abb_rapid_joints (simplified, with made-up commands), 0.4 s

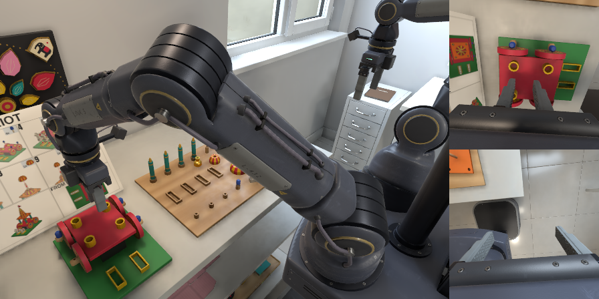R joints -5 -20 -10 121 -24 78 0, 251 -319 263, 0 0 -100, 0 -100 0, 110. L joints 31 35 12 75 -28 65 -101, 507 444 127, 0 0 -100, -100 0 0, 31. Torso joints 485. Base. Camera -23 580 600, 57 -59 -57, -71 -71 3
T_ROB_R: MoveAbsJ [-4.9,-20.2,-10.3,121.2,-24.1,77.7,0.1], v10, fine, tool0;
T_ROB_R: g_MoveTo 110.0;
T_ROB_L: MoveAbsJ [31.1,35.2,12.0,75.1,-28.2,65.1,-100.8], v10, fine, tool0;
T_ROB_L: g_MoveTo 31.0;
Set_torso [485.4];
Set_base [0.0,0.0,0.0];

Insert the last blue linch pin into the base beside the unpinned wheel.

T_ROB_R: MoveAbsJ [-4.9,-20.2,-10.4,121.3,-24.1,77.6,0.0], v10, fine, tool0;
T_ROB_L: MoveAbsJ [22.9,29.9,11.9,93.4,-30.9,56.6,-85.7], v300, fine, tool0;
Set_base [-0.1,0.0,0.0];
